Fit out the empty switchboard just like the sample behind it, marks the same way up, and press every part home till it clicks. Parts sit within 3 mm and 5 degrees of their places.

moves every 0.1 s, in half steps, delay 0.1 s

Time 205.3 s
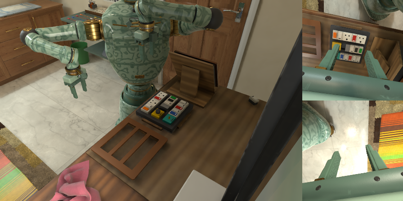C540 R406662457500600500454500411057e345601496 L492611465500600500556500583057e564572474

L500488500500474500500
hold
hold
hold
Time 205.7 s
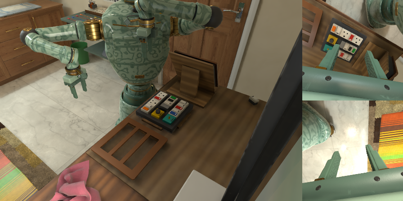C540 R406662457500600500454500411057e345601496 L493608465500600501536500593057e563571474

L500498503
hold
L500498503
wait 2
B500500502
B501498510
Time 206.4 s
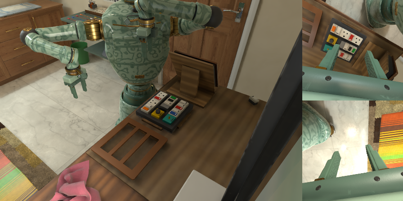C540 R406662457500600500454500411057e345601496 L493608465500600501537500593057e563571474

B503494521
B504491532
B505489543
B507486553
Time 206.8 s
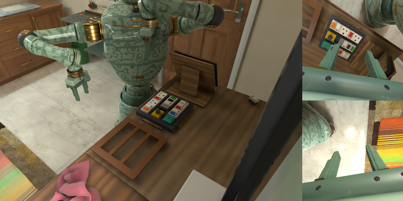C540 R411662450500600500460500408057e347601488 L497608465500600501530500595057e566571478

B509484561
B510482568
B510481574
B511479579
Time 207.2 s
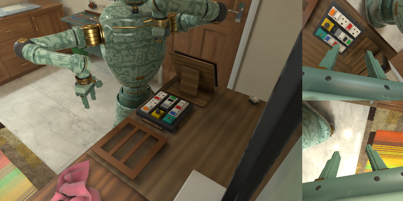C540 R426662436500600500478500402057e356601463 L508608466500600500512500599057e573571490

B511479581
B511479581
B512479581
B511479578
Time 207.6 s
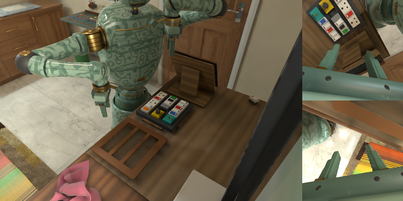C540 R448662422500600500502500400057e374601432 L521608470499600500488500599057e578571509

B510481574
B510482568
B509484561
B507486551
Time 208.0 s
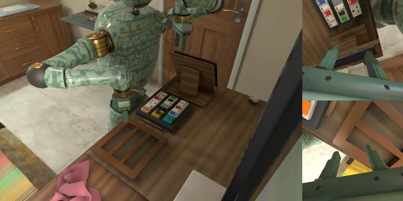C540 R471662414500600500523500403057e397601407 L532608477499600500468500595057e580571527

B505489542
B504492532
B503495521
B501497509
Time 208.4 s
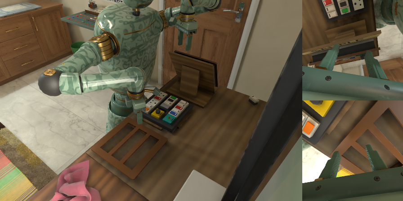C540 R484662412500600500534500406057e413601395 L537608481499600500457500590057e578571538

hold
hold
hold
hold
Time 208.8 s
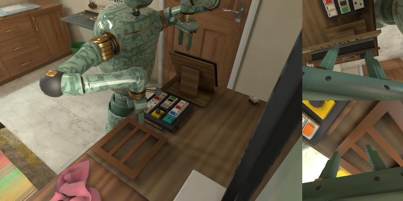C540 R484662412500600500534500406057e415601394 L537608481499600500456500590057e578571540

L516502499497506500500
L533504497496514498500
L558508495493522498500
L581512493490530498500
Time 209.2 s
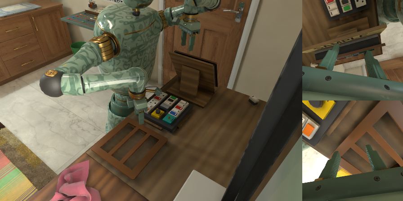C540 R484662412500600500534500406057e414601394 L542609481500600498463502593057e579571541

L602518493486540497500
L618520492485546492500
L621524492485548489500
L622530491485548489500
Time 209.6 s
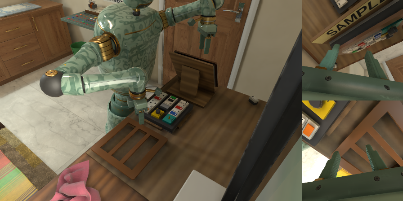C540 R484662412500600500534500406057e414601394 L564613478501599488491512599057e584575552

L621538489486546488500
L619544488486546485500
L614552485488548481500
L610558483489548480500
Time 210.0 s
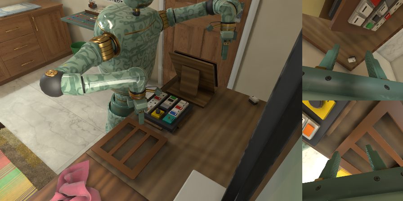C540 R484662412500600500534500406057e414601394 L589622476503597478527521594057e587582559

L607566480491546478500
L604572477491546478500
L599576474491546476500
L593580474491546473500
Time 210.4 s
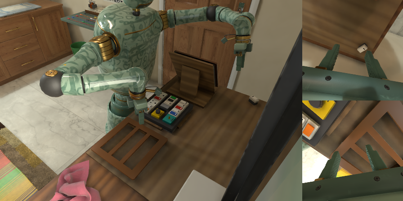C540 R484662412500600500534500406057e414601394 L612636471507595470560520578057e589591559

L587584471493546471500
L582586468493544471500
L571584467493540474500
L556576473494532476500
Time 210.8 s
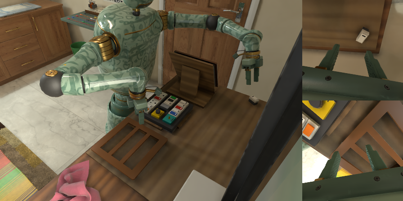C540 R484662412500600500534500406057e414601394 L630654465514591461584510553057e589602553

L538562482495522483500
L523550487498514489500
L510536491497506494500
L500524494
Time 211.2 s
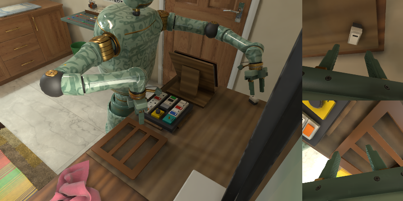C540 R484662412500600500534500406057e415601394 L637667461517589457592502539057e587611546

L500512500499500499500
L500502500
hold
hold
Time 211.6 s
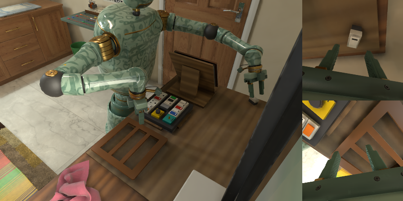C540 R484662412500600500534500406057e414601394 L637670461517588456592502539057e587613545

hold
hold
hold
L500498500
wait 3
L499502499500500500487
L497508497
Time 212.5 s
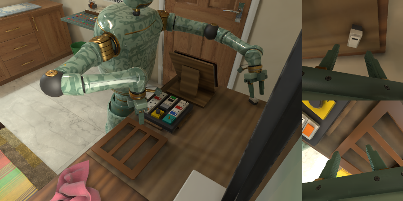C540 R484662412500600500534500406057e414601394 L637670461517588456592502539056e587613545

L499524499
L497538500
L499544501
L499538501
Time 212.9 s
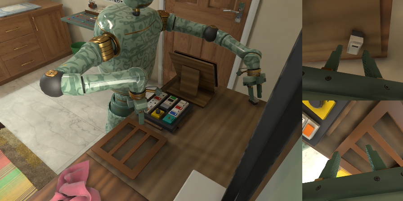C540 R484662412500600500534500406057e414601394 L637676460517588456592502539044e586615543

L499526501
L500512500
hold
hold
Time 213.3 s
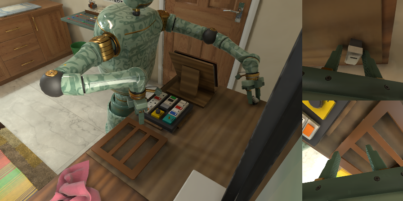C540 R484662412500600500534500406057e414601394 L637681460517588456592502539044e585619542

hold
L499498501499500499460
L499498501499500499460
L499500501500500500474
hold
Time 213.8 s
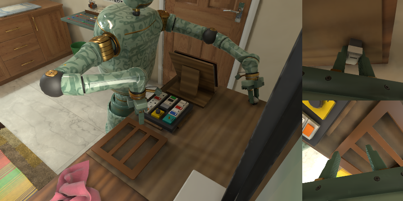C540 R484662412500600500534500406057e414601394 L637681460517588456592501539024e585619543

L500490500
L501474499
L493448495500510500500
L478426491501530501500
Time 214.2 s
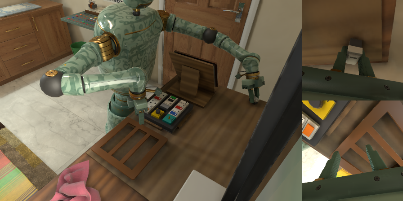C540 R484662412500600500534500406057e414601394 L637679460517588456592502539024e585617543

L455420484501544501500
L432430473500548500500
L412452467500548500500
L400474462499550501500
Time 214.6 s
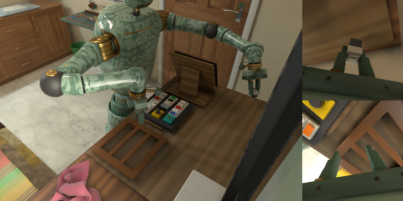C540 R484662412500600500534500406057e414601394 L629664457505588453599501513024e587610544

L397494462500550503500
L397512462501550501500
L404532464500550500500
L419552471500548500500
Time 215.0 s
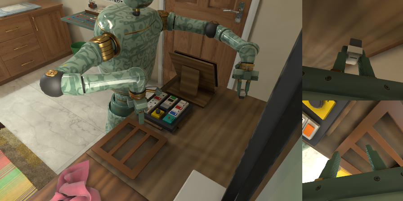C540 R484662412500600500534500406057e415601394 L608661449488588454597501478024e586609542

L441564481499546501500
L466560490499544501500
L486548497500534500500
L496532501
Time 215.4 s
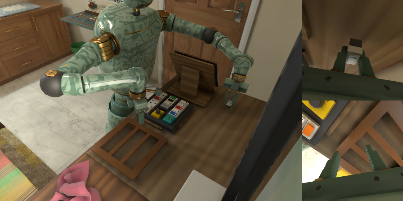C540 R484662412500600500534500406057e415601394 L595673445473588460584501446024e582616534

L499522501
L501516501
L500514500
L500510500
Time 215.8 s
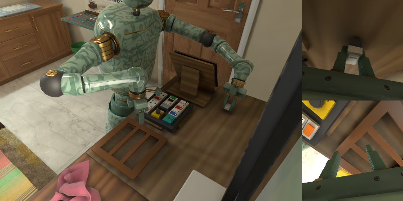C540 R484662412500600500534500406057e414601394 L594679445471588462580501441024e580618531

L500506500
hold
hold
L500500500500500500500
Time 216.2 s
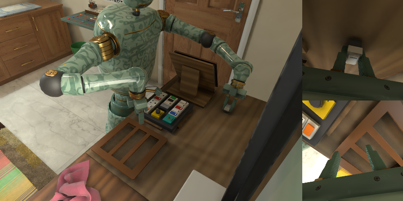C540 R484662412500600500534500406057e414601394 L594680444470587462580501441024e580619530

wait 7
L500498500500500500533
hold
hold
hold
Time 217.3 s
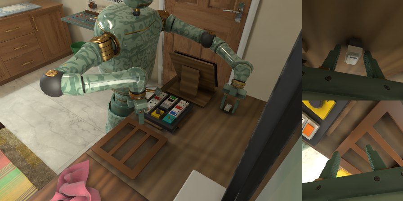C540 R484662412500600500534500406057e414601394 L594680444470587462580501440057e580619530

hold
L499488501
L501472501
L501446501506500495500
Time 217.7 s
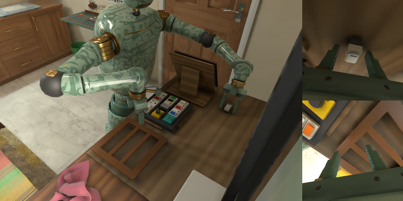C540 R484662412500600500534500406057e414601394 L595679444470587462580501441057e580619531

L500424500518500487500
L499410499526500481500
L497406500528500480500
L499416501528500480500
